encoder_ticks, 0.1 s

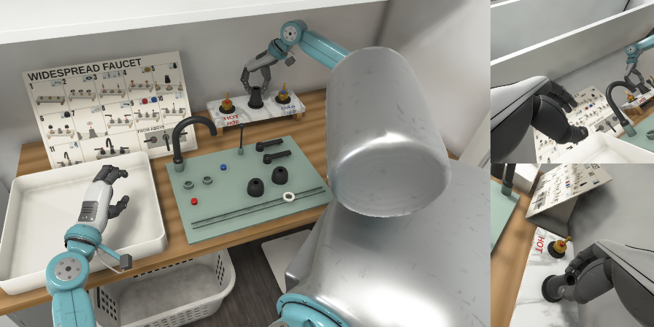R joints 86 64 -55 72 89 -73 -21, 600 -455 123, -1 -1 -100, 91 41 -1, 25, tips 16 27 125, 22 65 126, 4 67 126. L joints 48 42 -34 98 126 -29 -57, 588 109 148, 35 -78 -51, -37 39 -84, 40, tips 15 -19 124, 21 -75 125, 4 -74 125. Torso joints 231. Base. Camera 81 375 709, 40 -60 -69, -82 -57 2
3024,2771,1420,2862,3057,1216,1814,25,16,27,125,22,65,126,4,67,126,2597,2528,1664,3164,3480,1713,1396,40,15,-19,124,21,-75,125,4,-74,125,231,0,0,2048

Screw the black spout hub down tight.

3015,2807,1389,3012,2856,1242,2246,10,17,50,118,20,51,121,4,58,123,2597,2529,1663,3164,3480,1714,1397,40,14,-19,124,21,-75,125,4,-75,125,231,0,0,2048
